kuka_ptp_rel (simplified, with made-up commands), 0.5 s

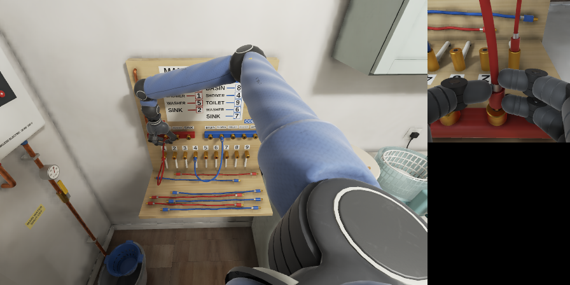R joints 99 48 -116 82 -70 -10 85, 902 -537 311, 20 -25 -95, 78 63 0, 8, tips 0 -19 160, 15 8 161, -15 14 162. Torso joints 937. Base. Head -48 37. Camera 116 -73 967, 53 -59 -60, -74 -67 0

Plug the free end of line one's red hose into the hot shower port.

PTP_REL {A1 -0.31, A2 -0.34, A3 0.08, A4 -2.00, A5 0.41, A6 0.60, A7 -1.53}
GRIP(0.0)
